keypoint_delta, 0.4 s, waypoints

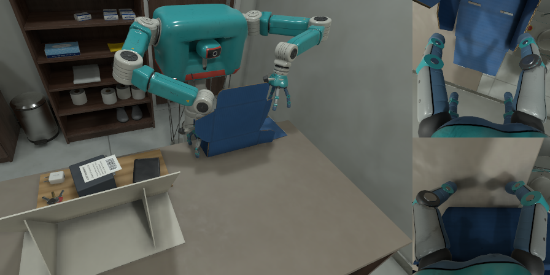R 28 698 754, 3 100 1, 36 -2 93, 97, tips 0 -55 123, 54 0 123, 0 56 123, -53 0 123. L 323 587 933, -8 97 -24, -99 -5 13, 126, tips 0 73 123, 73 0 123, 0 -73 123, -73 0 123. Base. Camera 1531, 4 65 76, 100 -6 0

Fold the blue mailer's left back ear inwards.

R503516501499498512489502484t500500500i501500500m500495502r493500500 L440492505540519484532489560t500500500i500500500m500499500r501500500 B500500500
